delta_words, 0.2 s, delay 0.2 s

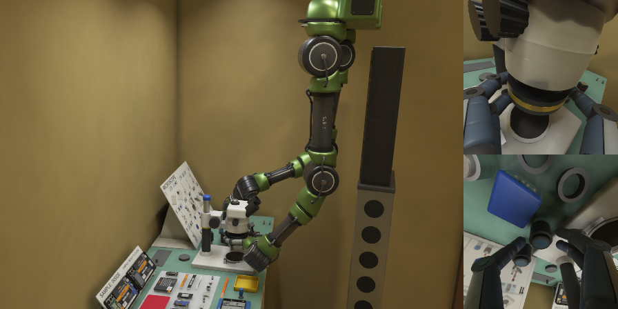R -8 753 1709, -22 97 -13, 52 1 -85, 48, tips 0 -33 146, 12 32 146, -12 32 146. L 43 708 1573, -53 16 83, 83 -10 55, 71, tips 0 47 146, 12 -52 147, -12 -32 146. Base. Camera 1591, 1 23 97, 100 -3 0

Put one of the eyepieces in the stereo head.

R right 1 down 13 open 1t500499500i500501500m500500500 L right 0 tipaway 0 close 15t500486499i500521499m500501500 B500500500
